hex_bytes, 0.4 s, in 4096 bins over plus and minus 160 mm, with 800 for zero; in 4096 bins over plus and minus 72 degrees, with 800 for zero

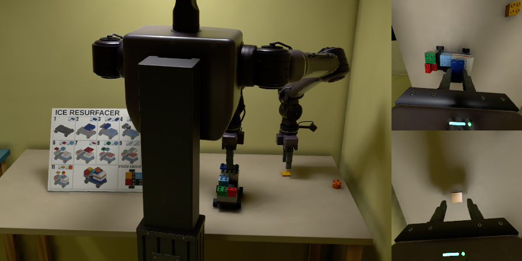R 349 799 1720, 0 100 0, 3 0 -100, 50. L 117 718 1538, 0 100 0, 15 0 99, 25. Base. Camera 852, 0 36 93, 100 0 0

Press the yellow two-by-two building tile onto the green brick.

7F88069458008008008C780C7F6894800800800FFF800800800
